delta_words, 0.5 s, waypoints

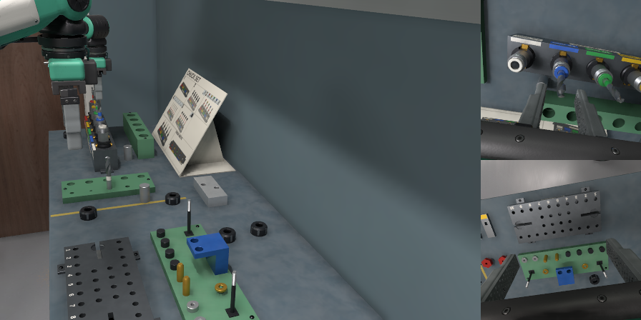R -266 234 671, 0 100 0, -40 0 92, 110. L -441 345 1354, 0 100 0, -38 0 92, 36. Base. Camera 568, 2 38 93, 100 -6 0

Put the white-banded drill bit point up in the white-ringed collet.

R right 0 L right 28 up 14 near 75 tipaway 0 B500500500
